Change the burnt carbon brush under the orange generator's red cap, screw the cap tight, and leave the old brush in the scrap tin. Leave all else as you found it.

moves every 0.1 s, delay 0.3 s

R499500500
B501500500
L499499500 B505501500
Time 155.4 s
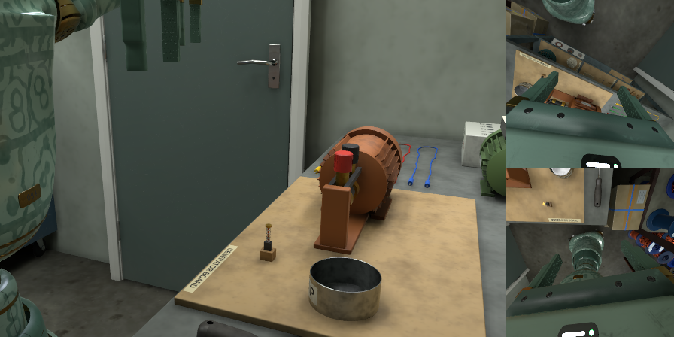C517 R473516394499600500487499401110e441473331 L470514496501600500513500599110e443478560

B510503500
B515504500
B519505500
B523506500
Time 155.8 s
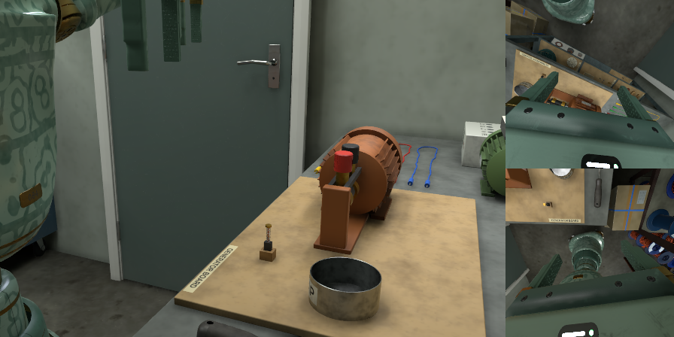C517 R474516395500600500487500401110e443473331 L471514496501600500513500599110e445478560

B524507500
B525507500
B524507500
B523506500
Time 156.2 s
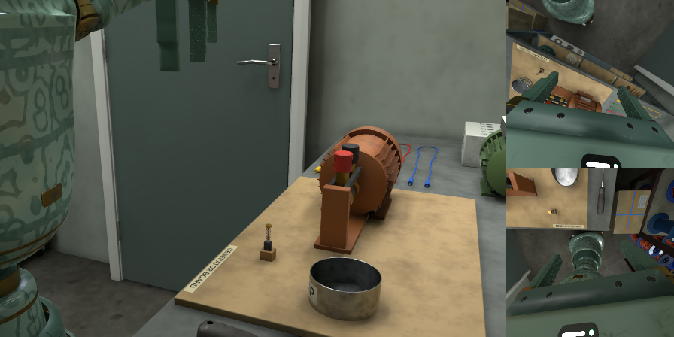C517 R484517396499600500487500401110e452473332 L481514497501600500513500599110e455478562

B520505500
R499499500 B517505500
B513504500
B508502500
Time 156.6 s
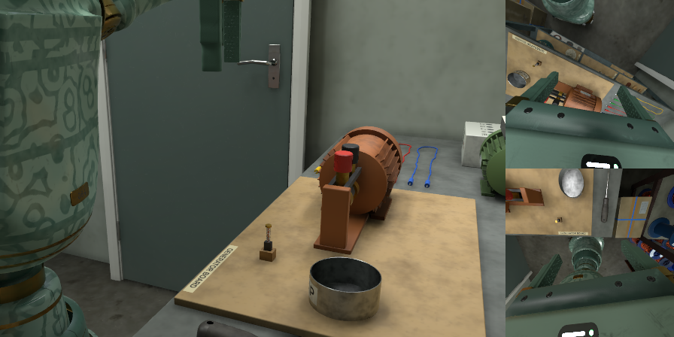C517 R494517397499600500487499401110e462473334 L491514498500600500513500599110e464478563

hold
hold
hold
hold
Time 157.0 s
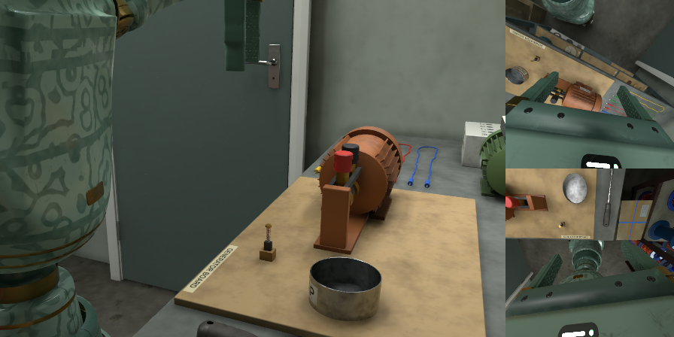C517 R498516398499600500487499401110e466473334 L495514499500600500513500599110e468478564

hold
L500500500
hold
hold
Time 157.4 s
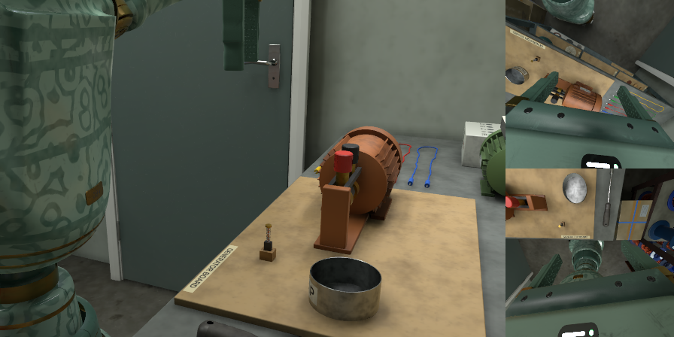C517 R498516398499600500487499401110e466473334 L495514499501600500513500599110e468478563

hold
R505508501500502500487 L505504494500515500496
R511516502501504499472 L510508488500532501491
R516522502501506499500 L515512483500545501500
R517523502500506500485 L516513481500550500495
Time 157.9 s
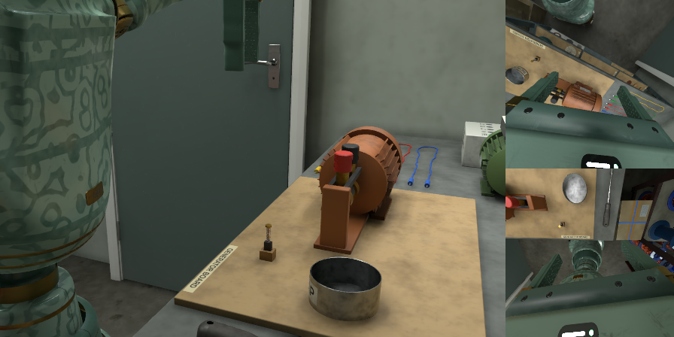C517 R498517398499600500486499401103e466473335 L495515498501600500520500598110e469478563

R517524503500506500500 L516514480500553499500
R516524504500507499484 L516514481499553499495
R517525503500507499500 L517514480499553500500
R517524503500506500485 L517514480499553500494
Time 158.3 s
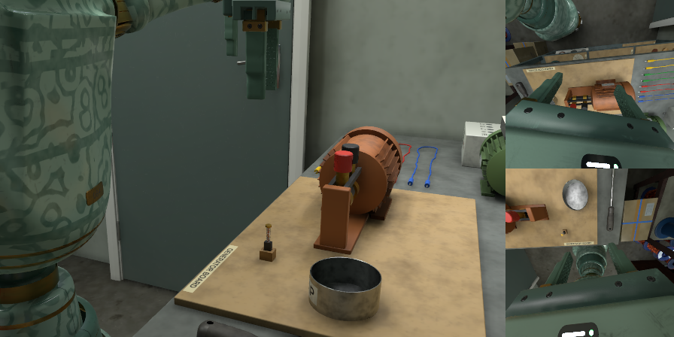C517 R505527399500600500478500403067e470479336 L502520491500600500578500562096e479483556

R517524503500506500500 L517515480500554499500
R516523503500506499490 L516514481499553499495e517521480
R513520502500506499500 L516514480499553500500e515515480
R510515501500504500500 L517514480499553499495e513514480
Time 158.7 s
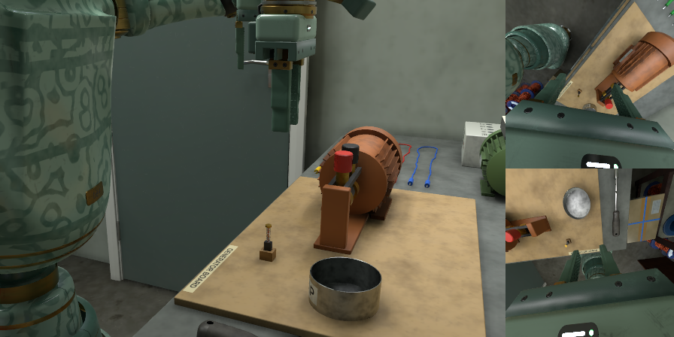C517 R512538400500600500468500405036e474485339 L510527482500600500599500489085e489493548

R506509501500502500500 L517514480500554499500e513516479
L517513480499554499495e512516478
L516514480499553499500e511516478
L517513480499553499494e509514478
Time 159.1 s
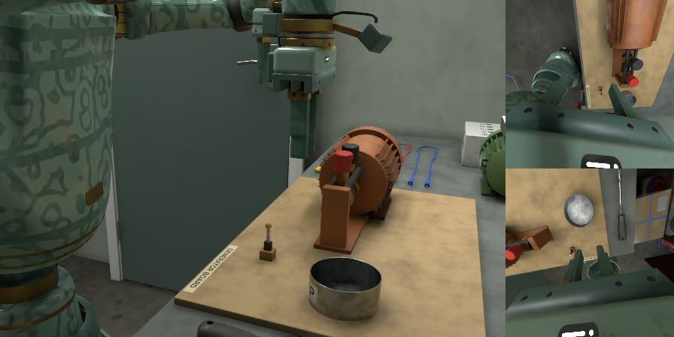C517 R517545401500600500463500407026e476489342 L517533474500600500564500423075e495499539

L517514481500553499500e508514478
L517514481499554499495e507515477
L517514480499554499500e507517476
L517513480499553499495e506517474
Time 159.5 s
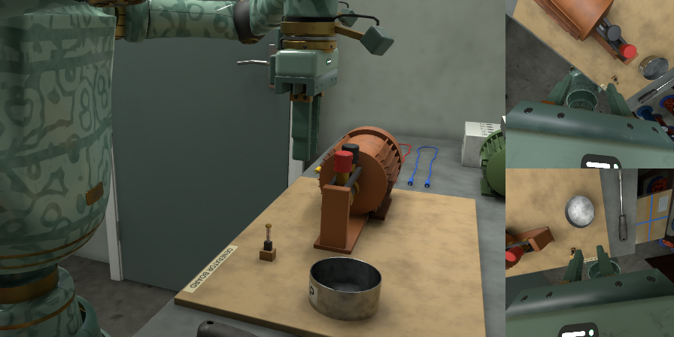C517 R517544401500600500463500407026e476489342 L524539466499600500492500400064e499505529

L517514480499553499500e505515474
L517513480499553499495e503515474
R499500500 L517513480499554499500e502513474
L516513481499552498497e501516473
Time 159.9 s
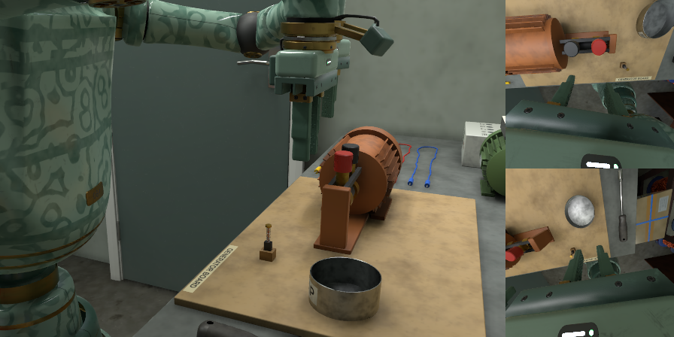C517 R517545401500600500463500407026e476489342 L532545458499600500424499435054e501512519

L514511484499544498500
L510508489500533499500
L506503494500518499500
hold
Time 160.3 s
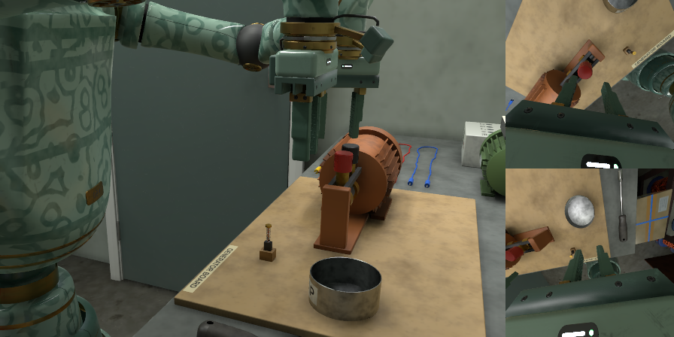C517 R517545401500600500463500407026e476489342 L538551450499600500400499501046e502519508

hold
hold
hold
hold
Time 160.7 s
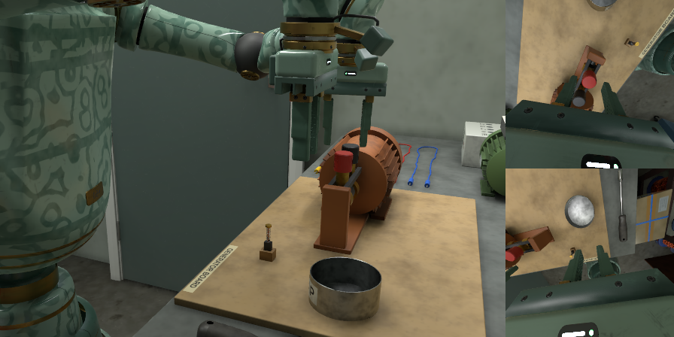C517 R517545401500600500463500407026e476489342 L540552448500600500401500517046e501520504

L499499500
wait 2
L500506503
L501514505
L501519505
L500519502
L499514500
